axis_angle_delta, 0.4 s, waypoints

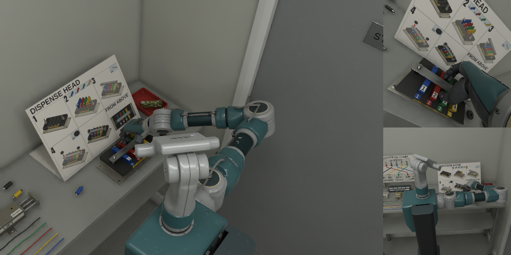R 469 -362 81, 6 4 -100, 100 -3 5, 37, tips 15 22 125, 24 73 125, 6 73 125, -10 40 64, -22 40 57. Base. Camera -190 478 1331, 31 -61 -73, -82 -56 12

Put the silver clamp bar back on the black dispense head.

position: 0.0 0.0 0.6; rotation: 0.35 0.93 0.15 0.2; gripper: 3.7; thumb: 0.0 0.0 0.0; index: 0.0 -0.1 0.0; middle: 0.0 0.2 0.1; ring: 0.0 0.0 0.1; little: 0.0 0.0 0.1
base: 0.0 0.0 0.0
